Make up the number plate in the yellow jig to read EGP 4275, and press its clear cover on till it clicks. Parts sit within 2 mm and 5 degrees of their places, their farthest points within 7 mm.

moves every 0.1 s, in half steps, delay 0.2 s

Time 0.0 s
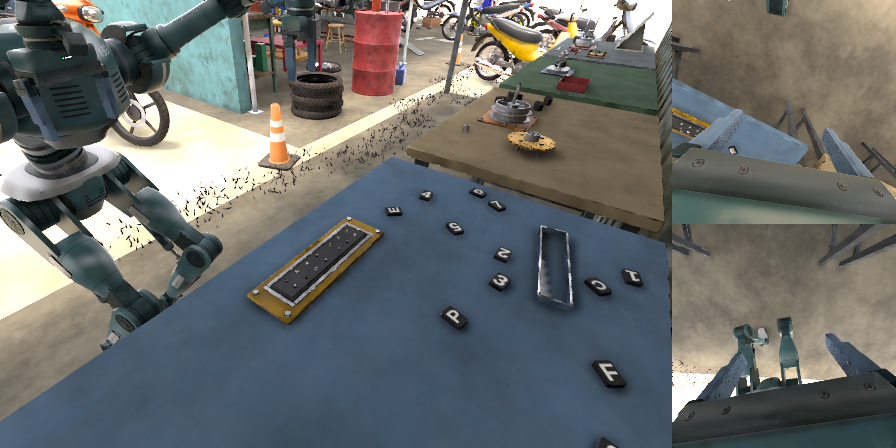C537 R395561401500600500465500406110e348519344 L487554485501600499534500594110e436518537

hold
E500510
E501535
E502569
E503601
E504619
E504620
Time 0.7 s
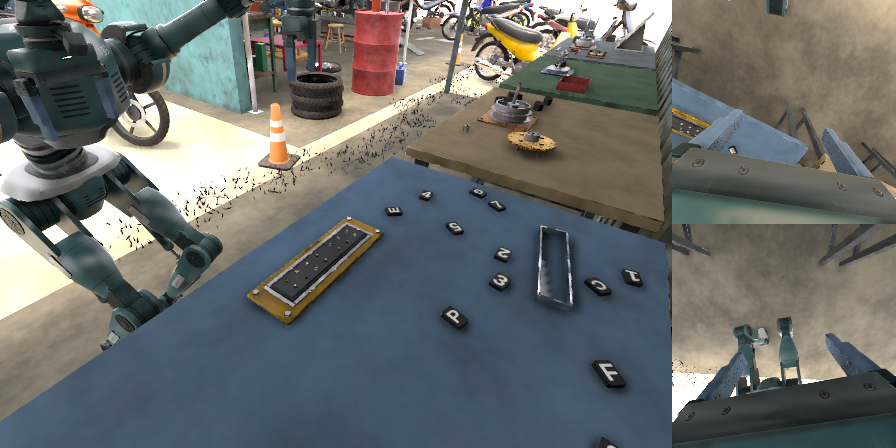C537 R395561401500600500465500406110e348519344 L487554485501600499534500594110e436518537

E504602
E502568
hold
hold
hold
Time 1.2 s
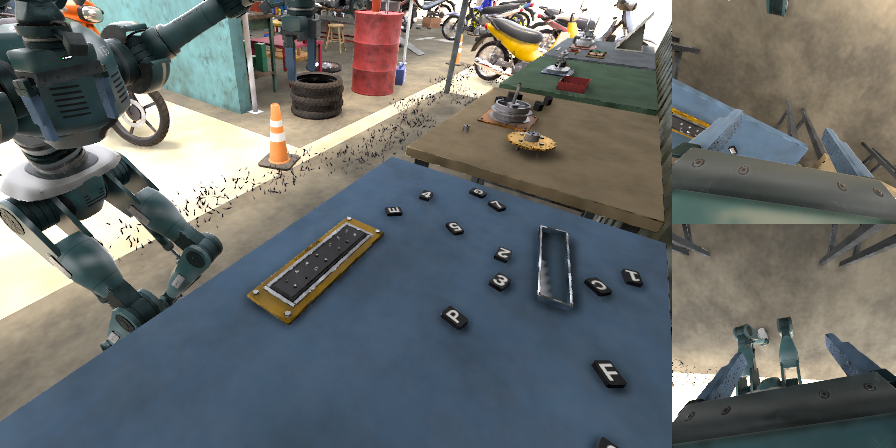C537 R395561401500600500465500406110e348519344 L487554485501600499534501594110e436518537

hold
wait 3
B504500499
B511500496
B521500491
B531501487
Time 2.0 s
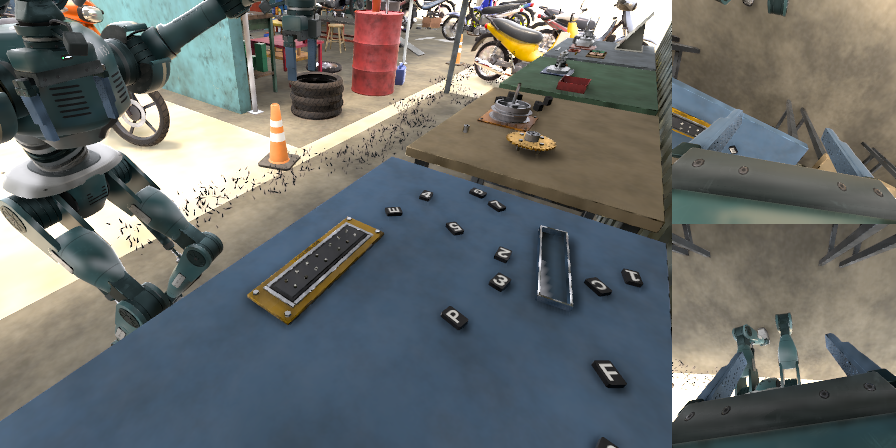C537 R396561401500600500465500406110e349519344 L487554485501600499534501594110e436518537

B540501484
B548501481
B555500478
B561500476
B566500474
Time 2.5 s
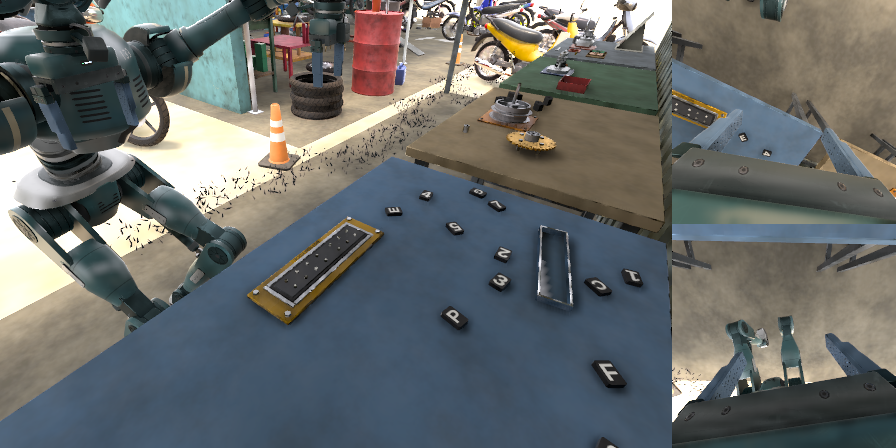C537 R410561392500600500460500408110e359519338 L506554470501600499539501592110e455518527

B569500472
B571500471
B572500471
B572500471
B570500472
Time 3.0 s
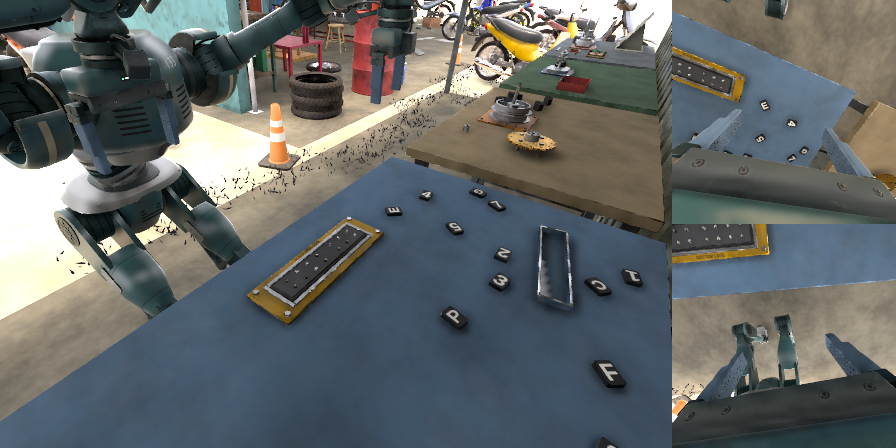C537 R435561372500600500451500413110e378519324 L539554440500600499548500588110e492518502

B566500473
B561500475
B556500478
B549500481
B541500484
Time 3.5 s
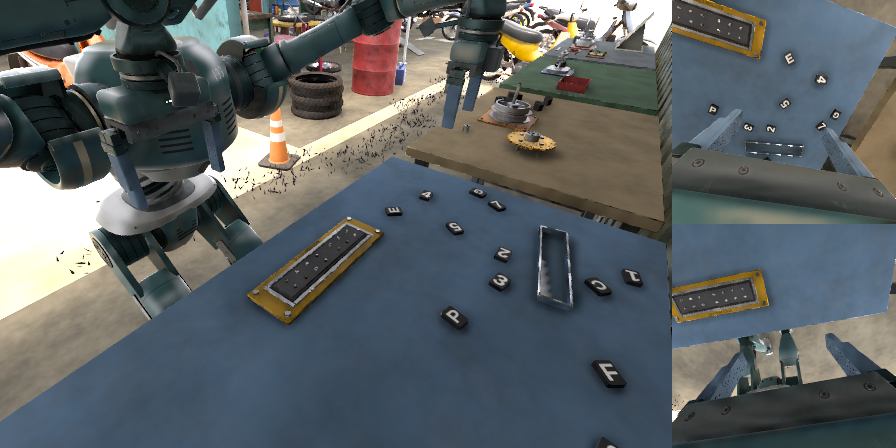C537 R457561350500600500443500418110e396519308 L567554408500600499557500582110e528518474

B532500487
B523500490
B513501494
hold
hold
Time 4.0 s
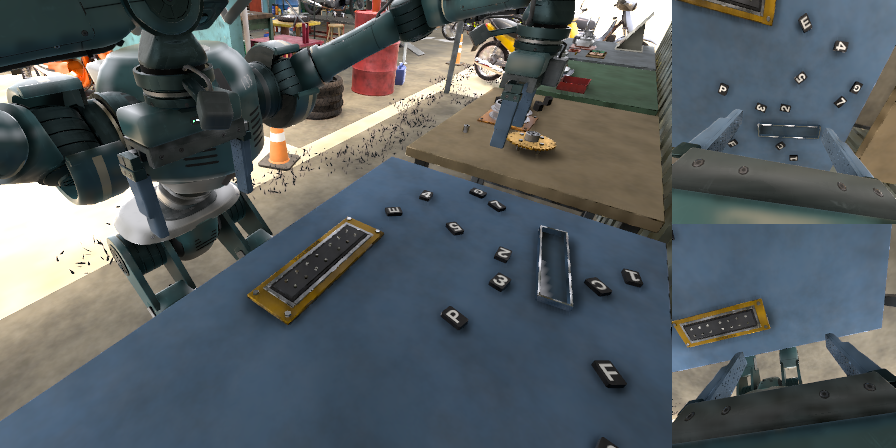C537 R468562337500600500439500421110e406519297 L581554390500600499561500579110e547518456

hold
hold
hold
hold
R500502481 L488514510500508500460
R497506459 L475532523500516500460
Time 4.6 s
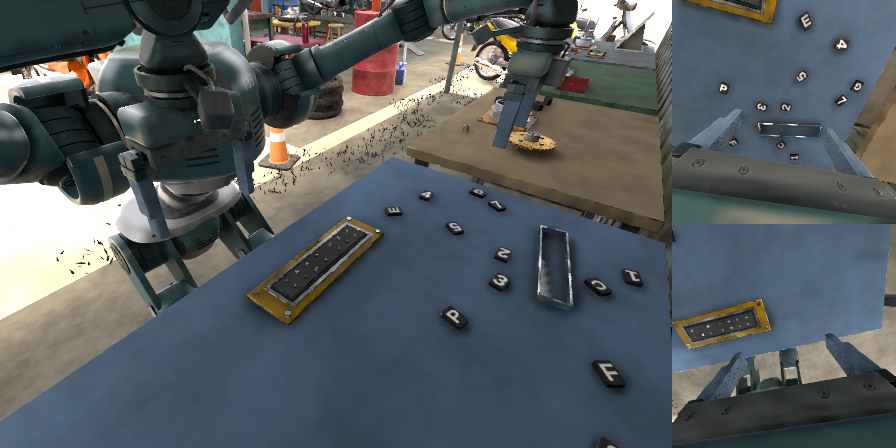C537 R468561338500600500439500421110e407519297 L581554390500600499561500579110e548518455

R497510433 L458548539500526500460
R496510412 L447556551500534500460
R497512402 L439560556500538500465
R495512401e465530494 L437558557500540500500e496528579
R496512398e473524496 L437558557501540502500
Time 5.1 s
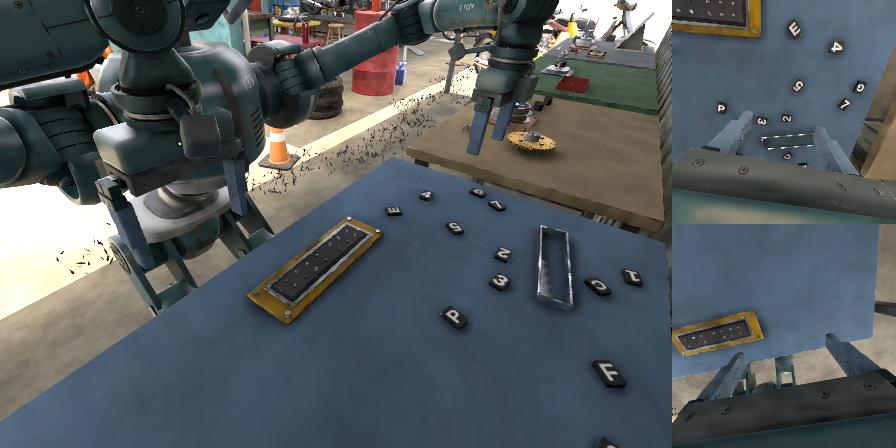C537 R468563325500600500439500421110e401525295 L573563397501600499574500568080e549522467

R497512400499500498500e476522496 L438558559501540502500
R496514405 L438564559501540502500
R495514415 L439572556500540500500
R498514437 L443582551503536501500
R499512462 L451592546503530501500
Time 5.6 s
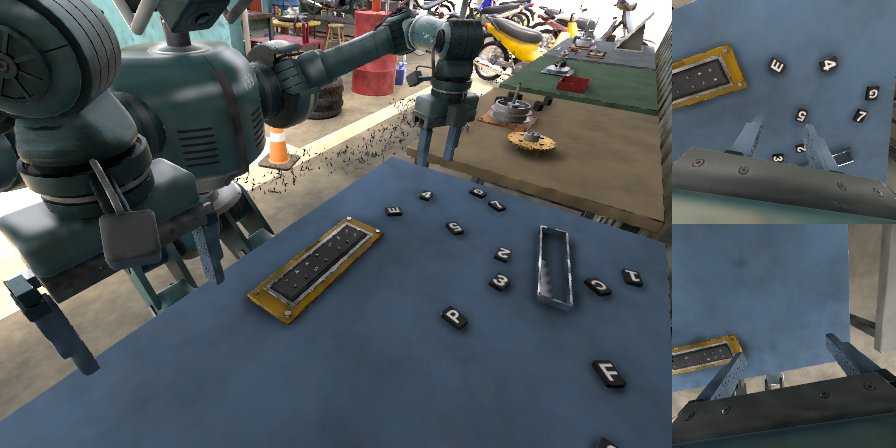C537 R467566299500600501439501421110e395532293 L557579412500600499593500537054e547531486

R502508484 L466596532501522502500
L478592521500514500500
R500500500 L489570509500506500500e500518507
L495544503e501508502
L500520500e501498497
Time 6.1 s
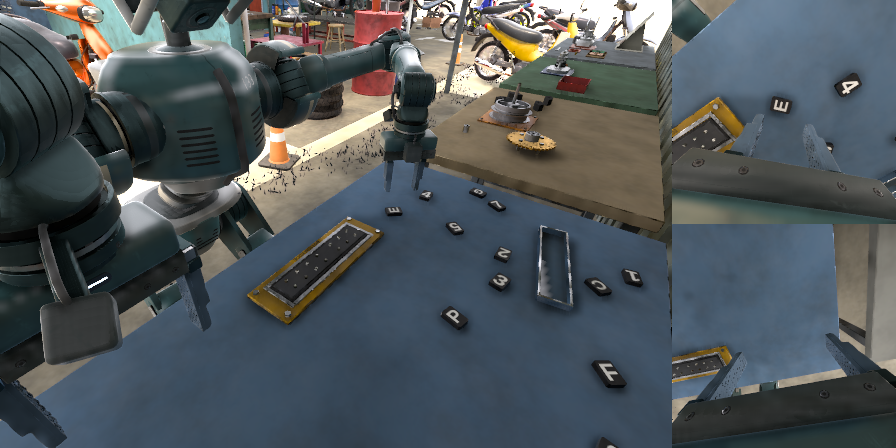C537 R466569290500600500439500421110e394534293 L546603422500600500599500514054e545543497

hold
hold
hold
hold
hold
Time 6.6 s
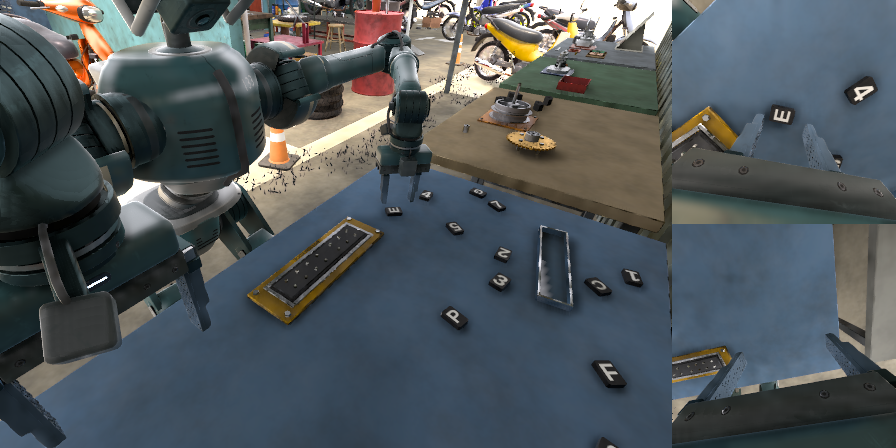C537 R466569290500600500439500421110e394534293 L545609422500600500599500513054e545543496

hold
L498510501
L496520500
L494530502
L496534500
L498530501
L500522500
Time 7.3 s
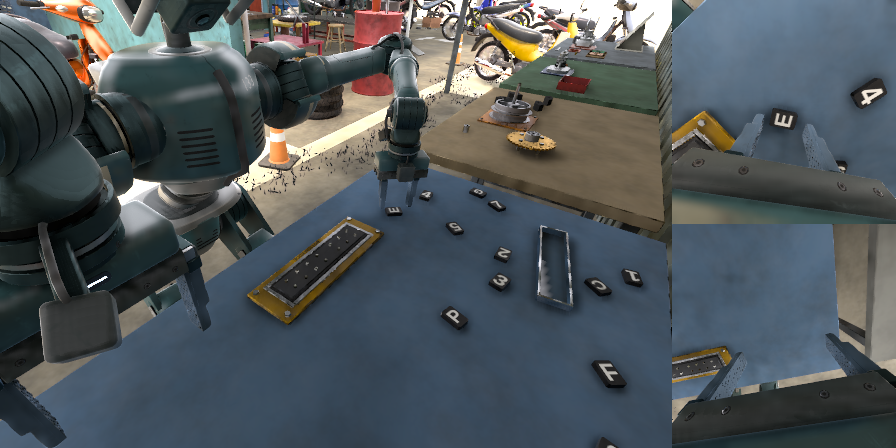C537 R466569290500600500439500421110e394534293 L544614423500600500599500513054e546544496

L500512500
hold
hold
hold
L500500500500502500478
hold
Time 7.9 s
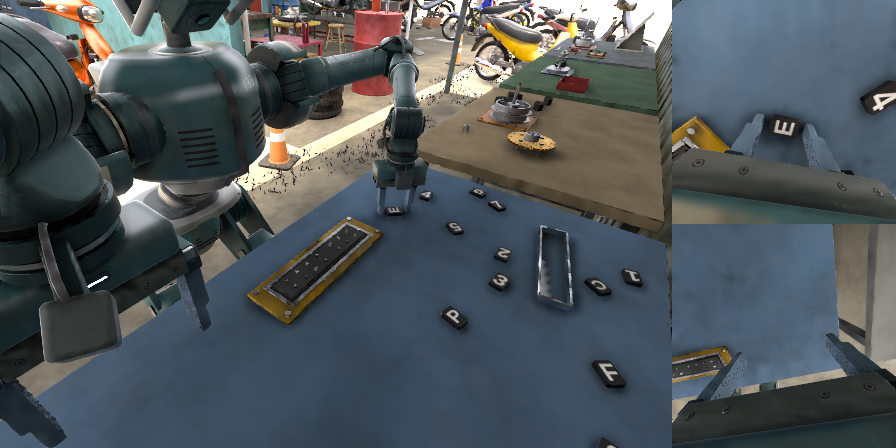C537 R466569290500600500439500421110e394534293 L544618423500600500599500513054e546546495

hold
hold
hold
hold
L499488498500496500494
L498468497500492500500
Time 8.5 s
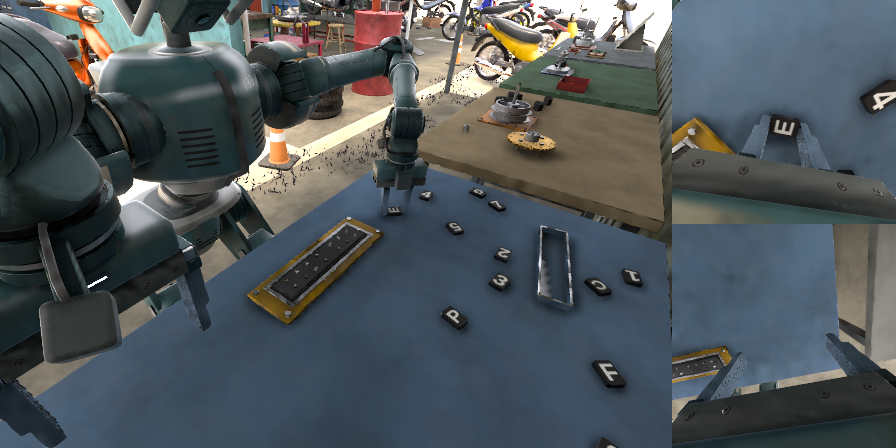C537 R466569290500600500439500421110e394534293 L544618423500600500599500512038e546546495

L491452489500474500500
L482446476500446500500
L474452467500428500500
L471464466500420500500e513468465
L469476467500418500500e513470461
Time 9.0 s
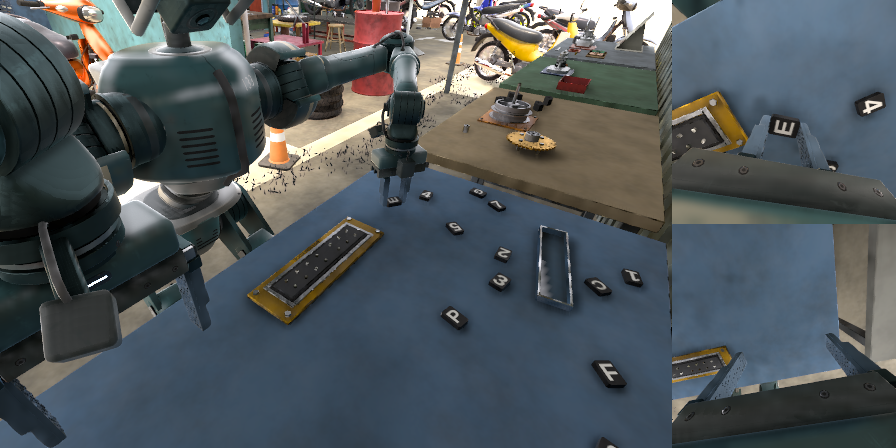C537 R466569290500600500439500421110e394534293 L542608419500600500592500538037e547543494

L469484467498418501500e511474457
L467488467498418501500e511478457
L468490468498418501500e509478459
L468494468500418500500e510480456
L468496468500418500500e507478452
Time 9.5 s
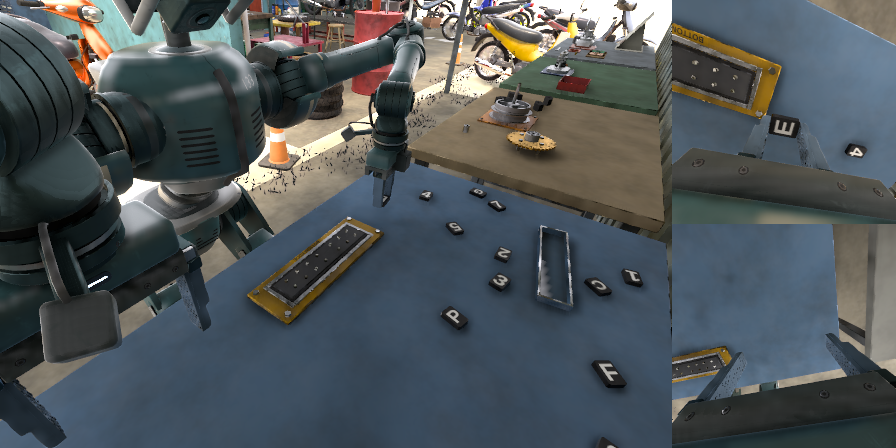C537 R466569290500600500439500421110e394534293 L533602411500600500543500590037e550536484

L466500470500418500500e506478453
L464502471497418499500e503480453
L464504471498418501500e502482451
L464506471498418501500e501480450
L467512474500422500500e501484450
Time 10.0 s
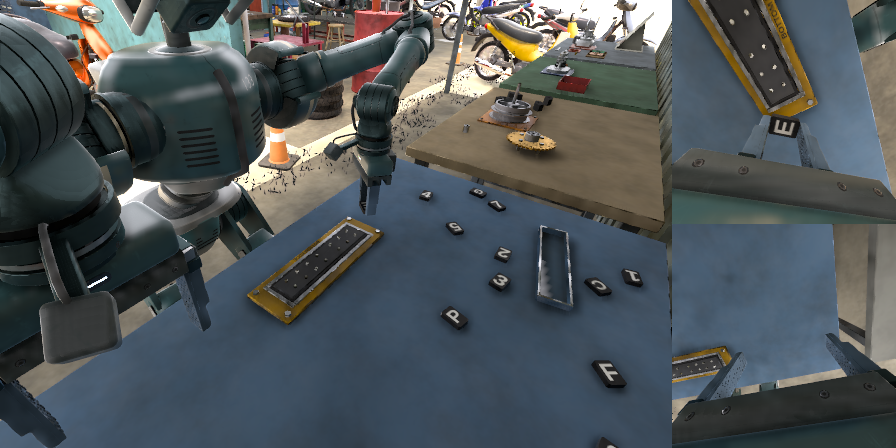C537 R466569290500600500439500421110e394534293 L525602403500600500471500596037e552530471

L469518477500430500500e500488452
L475524483500446500500
L486528490500468500500
L495524496
L499512498498496501500
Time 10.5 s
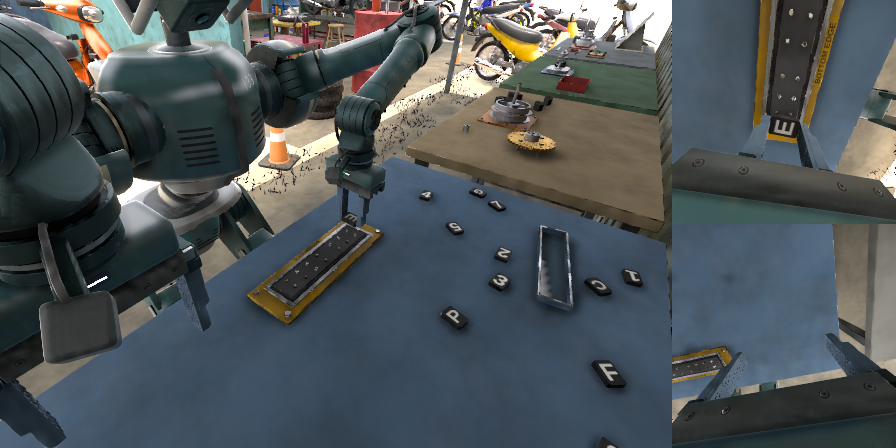C537 R466569290500600500439500421110e394534293 L517606397500600501422500563037e552526459

hold
hold
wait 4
L504510502
L507518503500498500500
L504520502
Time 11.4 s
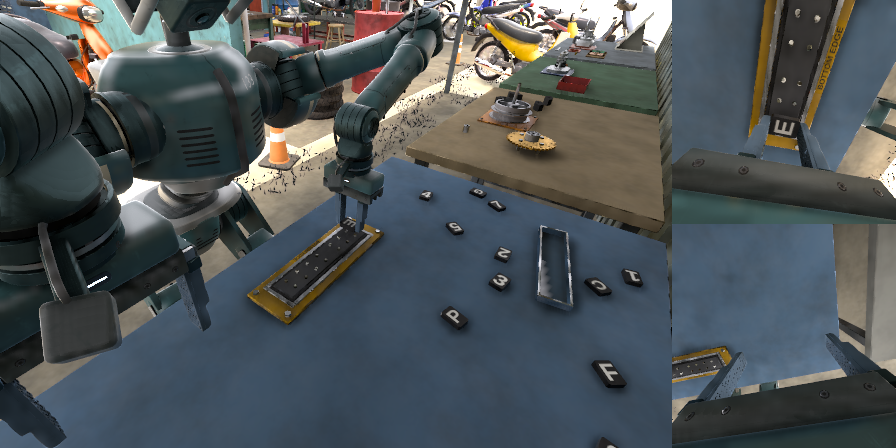C537 R466569290500600500439500421110e394534293 L517609397500600500420500561037e552528457

L500518500
L500516500
L502512499
L500506500
hold
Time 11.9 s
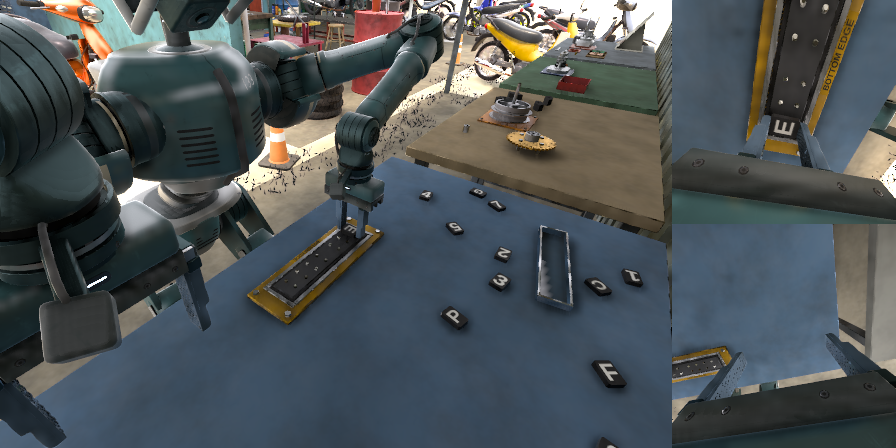C537 R466569290500600500439500421110e394534293 L518613397500600500420500560037e553530456

hold
L500502500500500500516
hold
hold
hold
hold
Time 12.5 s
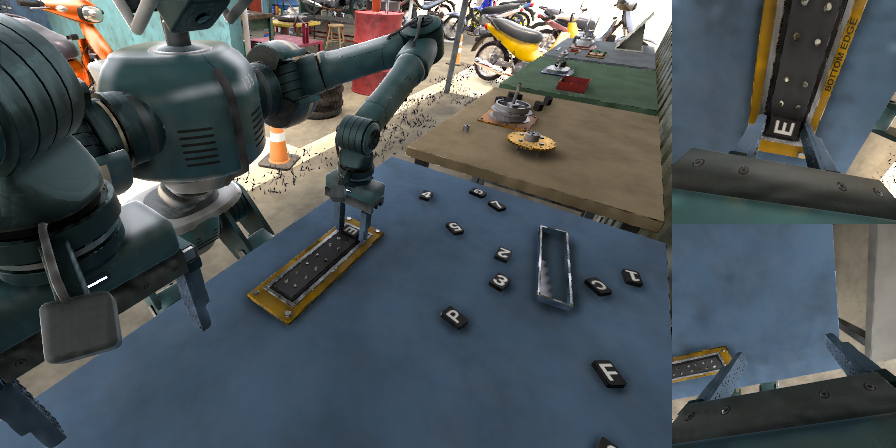C537 R466569290500600500439500421110e394534293 L518614397500600500420500560053e553530456

hold
L501490502
L504470502
L522456512500502500500
L552452529500504500500
L578458543500506500500e487500594
L589468550502506499500e485510595
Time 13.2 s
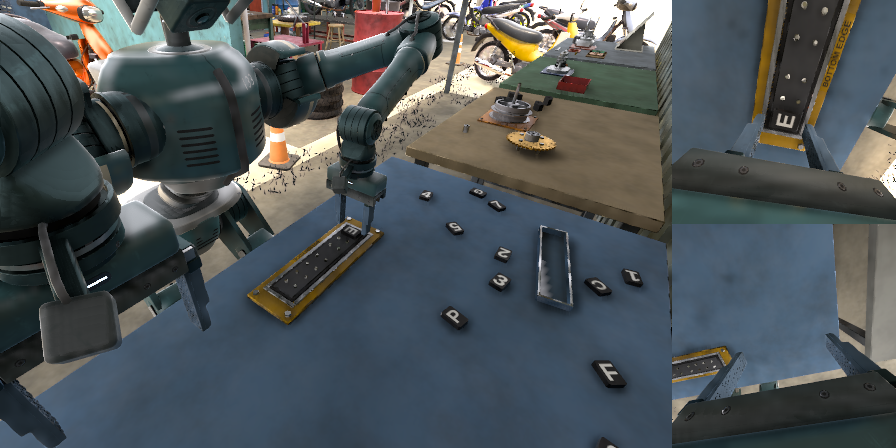C537 R466569290500600500439500421110e394534293 L519609398500600500420500560053e553529460

L593480552502506499500e484520589
L596488553502506499500e483526577
L597492554502506499500e482528569
L597494554502506499500e483530559
L596496553502506499500e484524549
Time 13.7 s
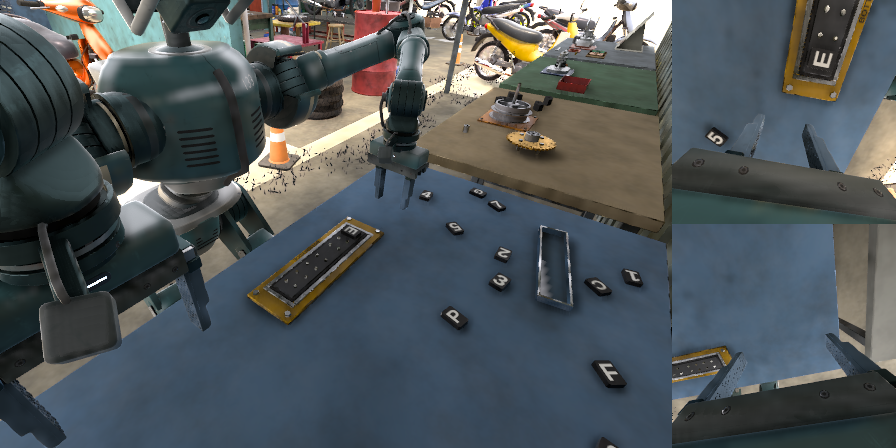C537 R466569290500600500439500421110e394534293 L541601410500600500424500565053e549532484

L594500554502506499500e484518539
L594502554502506499500
L596502553502508499500
L596504553502508499500
L594508554500506500500
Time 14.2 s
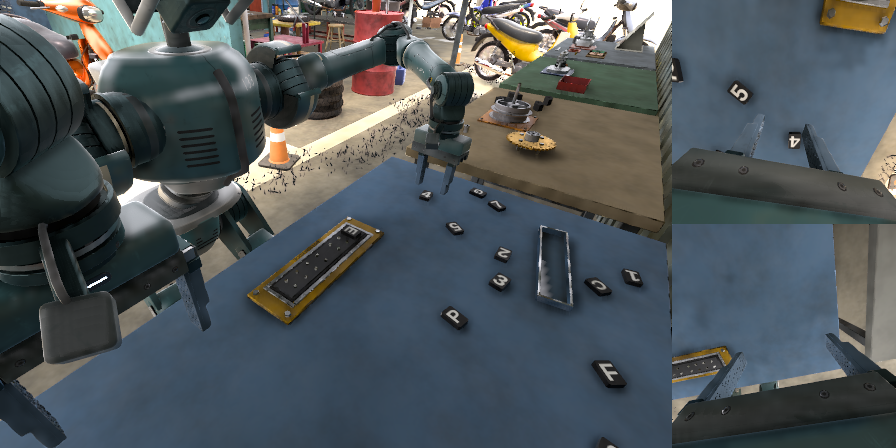C537 R466569290500600500439500421110e394534293 L566600424500600500427500569053e545539496

L593512552500506500500
L593514552502506499500
L590518547501506497500
L583524544499506498500
L562528534500506500500
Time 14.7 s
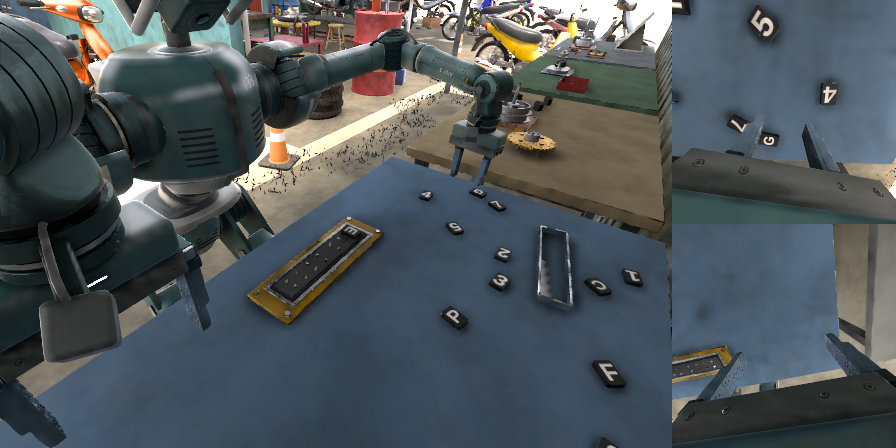C537 R466569290500600500439500421110e394534293 L591602438499600500431499573053e545542496

L536528519
L513522506
hold
hold
hold
